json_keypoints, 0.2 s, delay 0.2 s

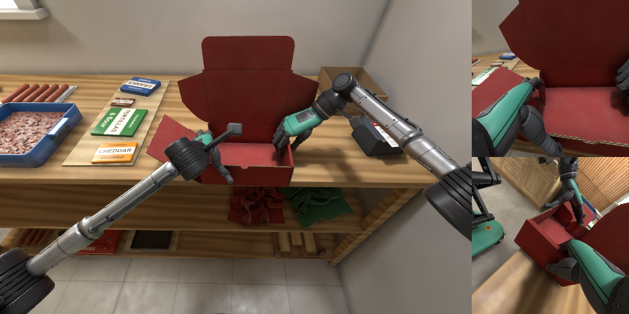R 567 -139 890, -1 4 -100, -18 98 4, 3, tips 16 53 123, 21 72 125, 4 70 124, -13 67 122, -27 68 109. L 515 64 904, 25 -38 -89, -90 -43 -7, 96, tips 14 37 106, 21 -129 107, 4 -130 108, -12 -131 105, -31 -125 84. Base. Head 3 43. Camera 117 3 1344, 68 3 -73, 5 -100 0
{"right": {"points": [567.7, -143.8, 1010.4, 568.9, -150.1, 890.0, 564.7, -127.3, 891.0], "thumb": [15.7, 52.7, 122.9], "index": [21.2, 72.2, 125.3], "middle": [4.5, 69.6, 124.3], "ring": [-12.9, 67.1, 121.8], "little": [-27.4, 68.1, 108.9]}, "left": {"points": [485.0, 109.0, 1011.2, 462.5, 38.9, 900.1, 567.1, 88.4, 908.2], "thumb": [14.3, 36.7, 105.6], "index": [20.7, -129.5, 107.2], "middle": [3.8, -130.0, 107.8], "ring": [-12.4, -130.6, 104.8], "little": [-30.8, -124.8, 83.7]}, "base": [0.0, 0.0, 0.000], "head": [0.045, 0.745]}

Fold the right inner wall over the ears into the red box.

{"right": {"points": [567.7, -143.1, 1010.4, 568.4, -147.6, 890.1, 564.8, -128.0, 890.9], "thumb": [16.7, 65.8, 116.9], "index": [20.3, 60.3, 122.3], "middle": [4.5, 63.7, 121.4], "ring": [-12.8, 65.6, 121.5], "little": [-27.6, 68.7, 108.8]}, "left": {"points": [485.6, 108.9, 1034.2, 463.0, 37.8, 923.7, 567.6, 87.3, 931.4], "thumb": [14.1, 34.0, 107.3], "index": [11.4, -129.8, 105.7], "middle": [11.1, -120.4, 111.2], "ring": [-12.3, -130.8, 104.7], "little": [-30.8, -125.0, 83.9]}, "base": [0.1, 0.0, 0.000]}
